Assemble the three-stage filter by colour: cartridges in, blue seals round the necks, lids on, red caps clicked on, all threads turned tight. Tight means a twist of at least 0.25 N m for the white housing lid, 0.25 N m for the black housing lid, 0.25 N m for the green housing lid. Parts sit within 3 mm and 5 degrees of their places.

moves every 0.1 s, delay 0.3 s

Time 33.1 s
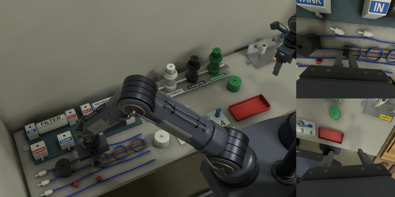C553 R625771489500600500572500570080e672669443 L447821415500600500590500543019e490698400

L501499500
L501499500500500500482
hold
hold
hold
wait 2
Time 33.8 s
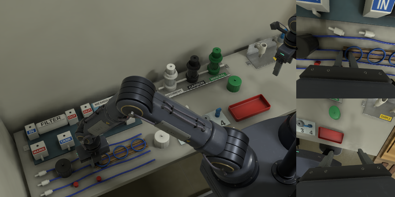C553 R625771489500600500572500570080e672669443 L448822415500600500590500543015e490699400

hold
hold
L501485499
L501469500
L501451500
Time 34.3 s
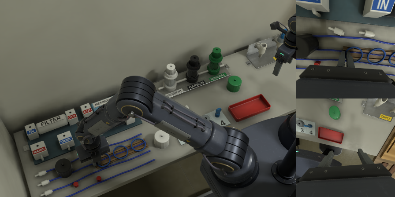C553 R625771489500600500572500570080e672669443 L448822415500600500590500543005e490699400

L503444503
L513446516
L524457531
L533468543
L537476548
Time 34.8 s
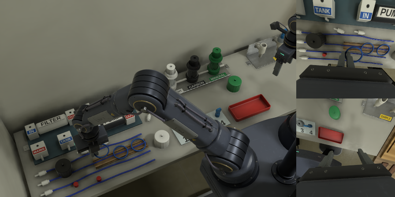C553 R625771489500600500572500570080e672669443 L449800417500600500590500543005e501686396

L539481551
L539481551
L539482551
L539483551
L540488553500501500500
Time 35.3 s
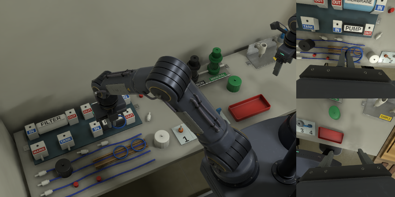C553 R625771489500600500572500570080e672669443 L467787442500600500590500543005e512678400

L540493552
L540497552
L540498553
L540499553
L541499554
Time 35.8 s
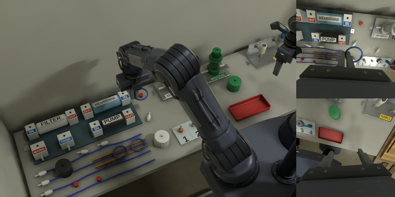C553 R625771489500600500572500570080e672669443 L490782471500600499591501542005e516678411

L538500551
L536501548
L529504538
L521506526
L511506514
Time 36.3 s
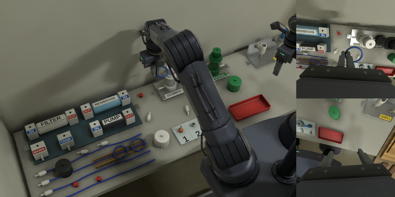C553 R625771489500600500572500570080e672669443 L508782496500600499591500542005e522683430

L505504506
hold
hold
L500500499
hold
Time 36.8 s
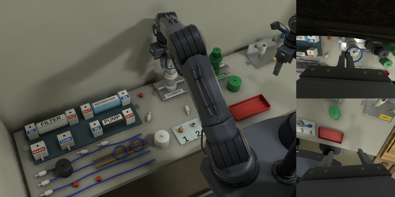C553 R625771489500600500572500570080e672669443 L514784504500600500591500542005e524687436

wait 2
L499506499
L498513499
L498519499
L500519499
L502518499
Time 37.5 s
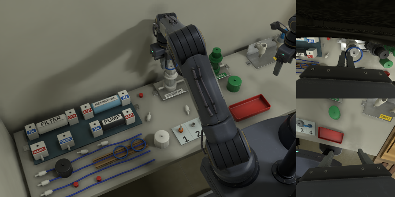C553 R625771489500600500572500570080e672669443 L513787504500600500591500542005e524688437

L502514500
L502508500
L502503500500500500510
L502500499500500500507
L501500499
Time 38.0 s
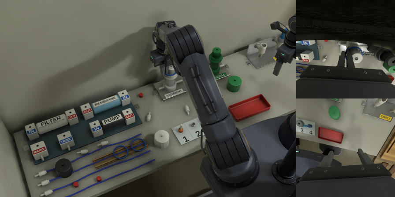C553 R625771489500600500572500570080e672669443 L514795504500600500591500542005e523691441

hold
hold
hold
hold
L501498499
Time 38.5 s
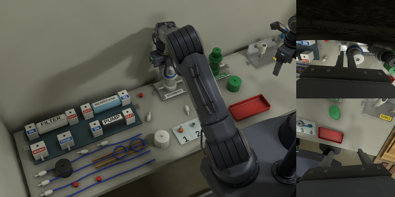C553 R625771489500600500572500570080e672669443 L513795504500600499591501542011e523691441

L499494498
L498478498
L499465499
L506471502
L513488505500500500540
L516499507500500500540
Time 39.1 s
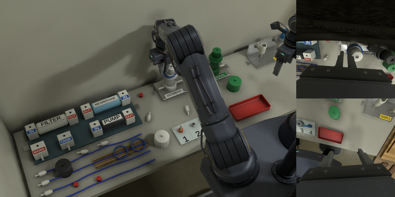C553 R625771489500600499572500570080e672669443 L513788504500600500591500542012e524688437

L515503506500500500540
L510503503500500500540
L504503500501500500531
L501501499
L500500499500500500500
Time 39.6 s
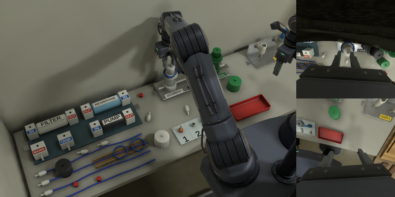C553 R625771489500600499572500570080e672669443 L519786506500600500591500542042e527688439

hold
hold
hold
hold
L500506499501500498500
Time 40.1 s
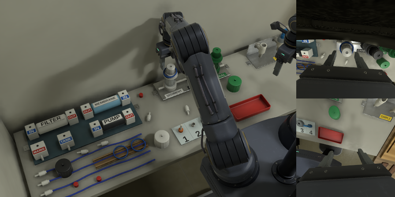C553 R625771489500600499572500570080e672669443 L519786506500600500591500542058e527688439

L499514499502500497500
L498517498
L497515498
L499512498
L500510498501500498500
L502507500503500492500
L503504501506500488500
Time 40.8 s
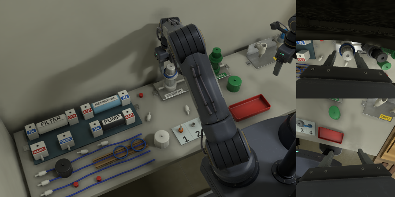C553 R625771489500600500572500570080e672669443 L519793506503600501591497542058e524691441

L505501502506500489500
L506498502504500493500
L504497501500500499500
L501497499497500505500
L501495499495500512500
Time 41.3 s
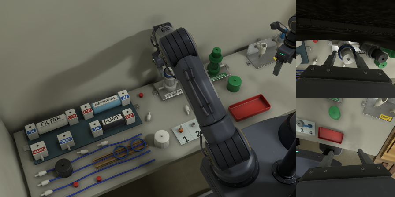C553 R625771489500600500572500570080e672669443 L520796507517598508589482541058e517693438

L501493500493500516494
L501494500495500512500
hold
hold
hold
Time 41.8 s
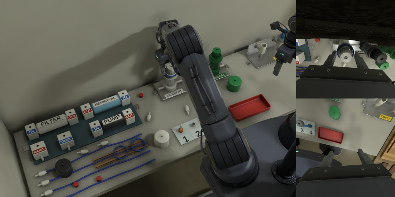C553 R625771489500600500572500570080e672669443 L521794507502600501591498542058e527691442

hold
L501500499
L501504499
L500508499
L500509499
